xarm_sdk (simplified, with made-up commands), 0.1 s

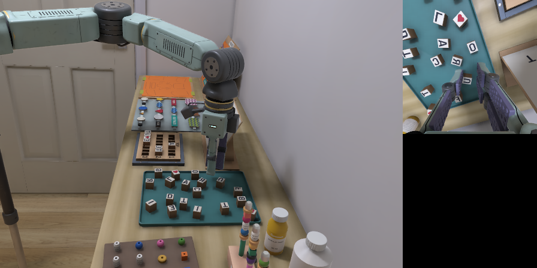R 782 148 58, 0 0 -100, -1 100 0, 24. Base. Camera 942 -554 493, -24 86 -44, 95 30 6
arm.set_servo_cartesian([781.8, 147.7, 57.7, -179.9, -0.2, -179.6])
arm.set_gripper_position(170)
base.move(0.0, 0.0, 0.0)

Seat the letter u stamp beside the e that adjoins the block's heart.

arm.set_servo_cartesian([791.3, 144.6, 53.0, -180.2, 0.0, -187.4])
base.move(-0.1, -0.1, 0.0)
